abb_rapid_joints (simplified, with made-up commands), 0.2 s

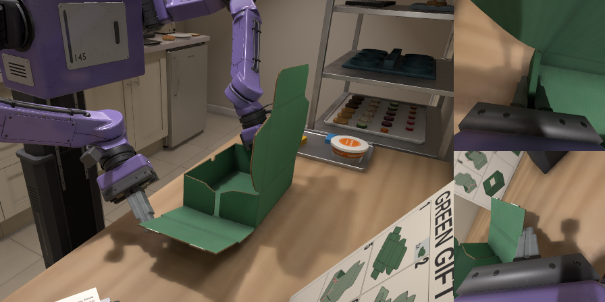R joints 76 59 70 127 -20 97 116, 504 -246 48, 76 -27 -60, -60 -63 -48, 0. L joints 110 20 41 97 57 44 85, 589 108 29, 49 -5 -87, 7 -99 10, 13. Torso joints 816. Base. Camera 868 -621 443, -45 79 -43, 86 51 4
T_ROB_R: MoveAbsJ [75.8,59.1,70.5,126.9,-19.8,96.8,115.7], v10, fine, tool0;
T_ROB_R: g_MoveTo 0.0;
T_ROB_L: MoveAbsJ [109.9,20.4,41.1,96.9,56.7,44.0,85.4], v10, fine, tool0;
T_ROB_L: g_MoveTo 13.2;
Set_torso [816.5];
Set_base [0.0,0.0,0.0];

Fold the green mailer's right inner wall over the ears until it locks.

T_ROB_R: MoveAbsJ [81.9,68.7,70.5,132.3,-6.2,74.2,98.2], v200, fine, tool0;
T_ROB_L: MoveAbsJ [110.1,16.8,39.8,96.0,55.1,46.7,84.9], v80, fine, tool0;
T_ROB_L: g_MoveTo 4.0;
Set_base [-0.1,0.0,0.0];
